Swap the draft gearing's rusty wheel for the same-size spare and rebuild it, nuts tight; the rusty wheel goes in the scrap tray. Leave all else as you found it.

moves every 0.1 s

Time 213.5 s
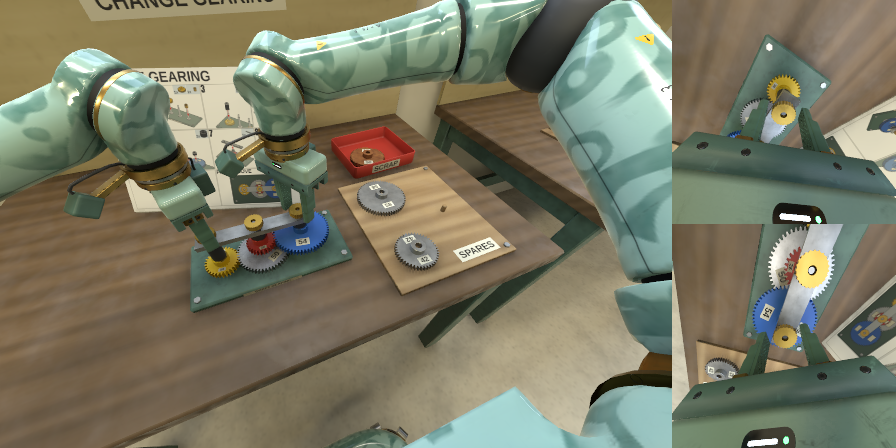C549 R485580326500600500419500559043e557514321 L449582312500600500435500576043e397539262

hold
R500500500500504500471 L500500500500504500472
R500499500500523500500 L500500500500523500500
R501499499500543499500 L500499499500543500500
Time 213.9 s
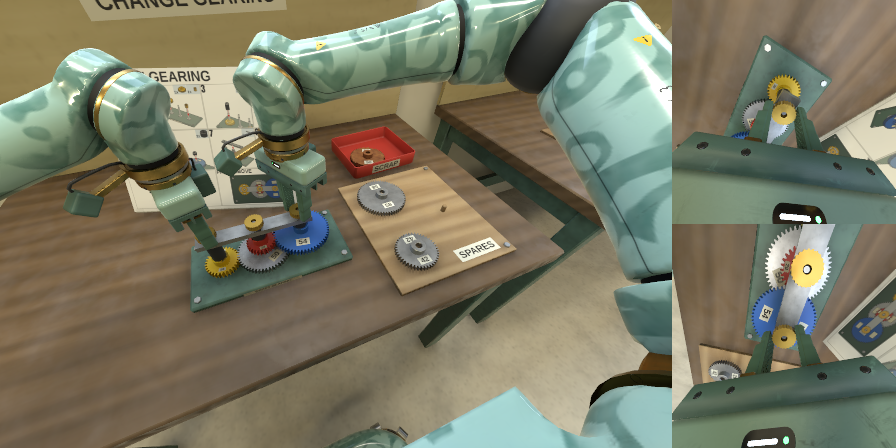C549 R485580327499600500427499569031e557515321 L449582312500600500444500583031e397538263

R501499499500554499500 L500499500500554500500
R501499499500556500500 L500499500500557500500e500491499
R501499498500557500500 L500499500500557500500
R501499498500556500500 L500499500501556500500
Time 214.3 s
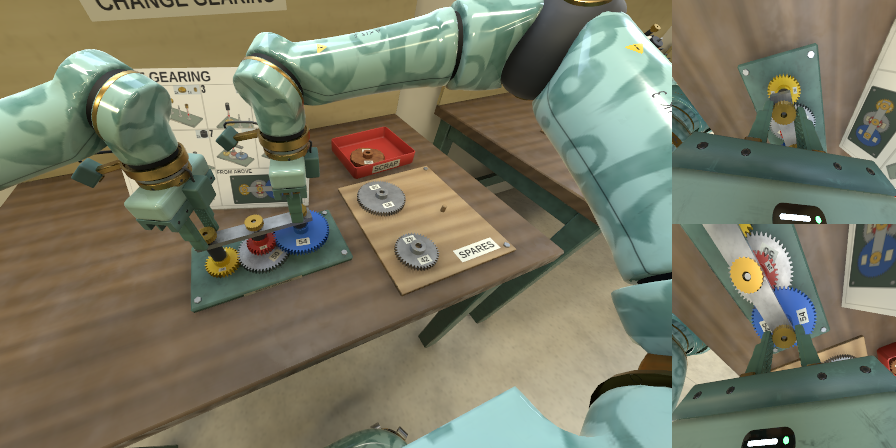C549 R485580327499600500497500600031e557517322 L449582312500600499521501598031e397534262

R501499498500557499500 L500499500501556500500
R501499498500556499500 L500499500501556500500
R501499497500556500500 L500499500501556500500
R501499497500556500500 L500499500501556500500
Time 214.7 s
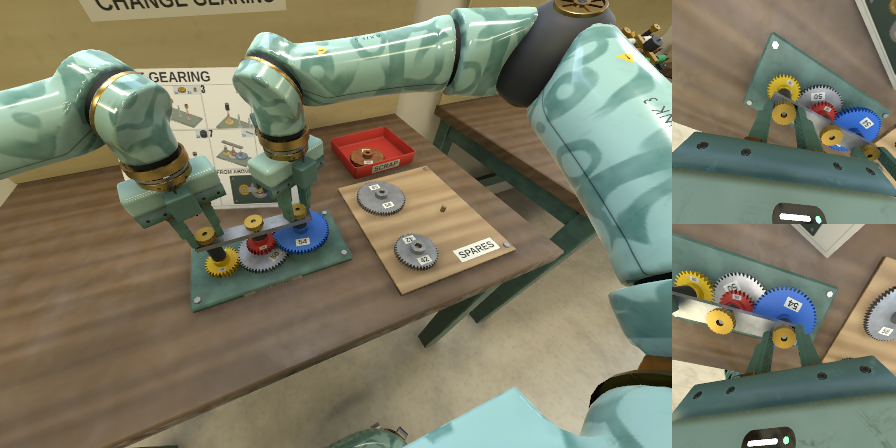C549 R485581327499600501571500571031e557519322 L449582312500600499585500553031e397529261

R501499497499557499500 L500499500501556500500
R501499497499556499500 L500499500501556500500
R501499497499556500500 L500498500501556500500
R500499497500556500500 L500498500501556500500
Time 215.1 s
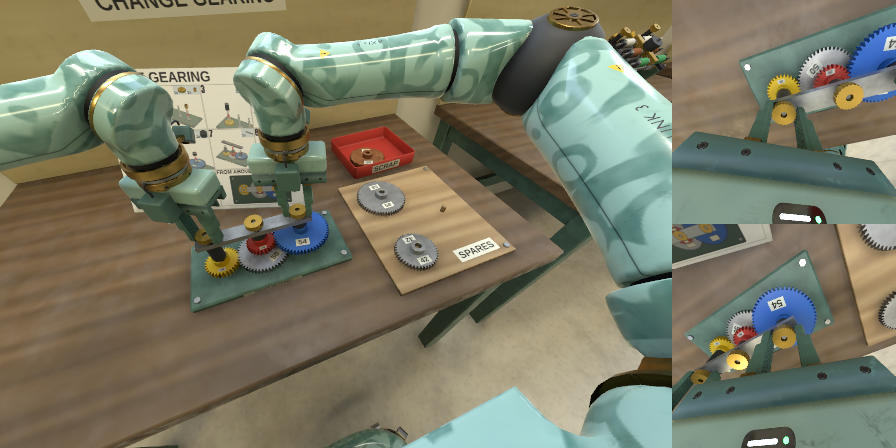C549 R485581327500600500600500498031e558521323 L449582312500600499597500475031e397525261

R500499496500557500500 L500498500501556500500
R500499497500557500500 L500498500501557500500
R500499498499557500500 L500498500501557500500
R500499499500494500500 L500499499500493500500
